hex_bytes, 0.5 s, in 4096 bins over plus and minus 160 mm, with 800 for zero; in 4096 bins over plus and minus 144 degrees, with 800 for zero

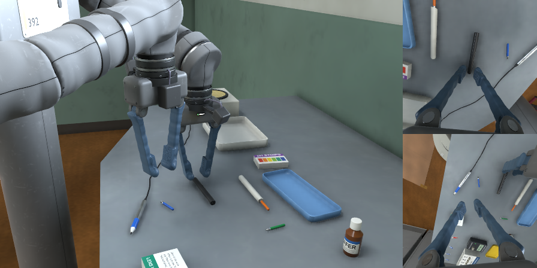R -74 304 620, 0 100 0, 74 0 68, 22. L -11 393 768, 0 100 0, -93 0 -37, 20. Camera 427, 0 37 93, 100 0 0

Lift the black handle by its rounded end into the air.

800800800800800800D2B8008008BC800800800D60
